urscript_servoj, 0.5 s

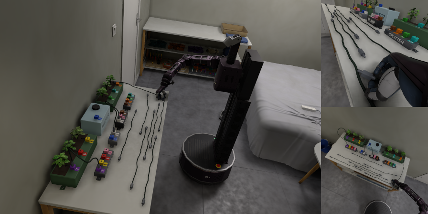R joints 78 23 -104 81 95 -26 22, 522 71 -2, -28 37 -89, 79 61 0, 10, tips 15 22 91, 15 54 92, 5 36 62, -8 34 56, -18 33 50. Torso joints 579. Base. Camera 464 1741 1075, 3 -82 -57, -99 -11 12
servoj([1.3615, 0.4092, -1.8094, 1.4171, 1.6621, -0.4601, 0.3907])
rq_move(223)
set_thumb([0.015, 0.022, 0.091])
set_index([0.015, 0.054, 0.092])
set_middle([0.005, 0.036, 0.062])
set_ring([-0.008, 0.034, 0.056])
set_little([-0.018, 0.033, 0.050])
set_torso([0.579])
set_base([0.000, 0.000, 0.0000])

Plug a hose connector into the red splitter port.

servoj([1.3594, 0.4072, -1.8112, 1.4165, 1.6581, -0.4559, 0.3932])
rq_move(237)
set_thumb([0.014, 0.023, 0.091])
set_index([0.016, 0.045, 0.092])
set_base([0.000, 0.000, 0.0001])
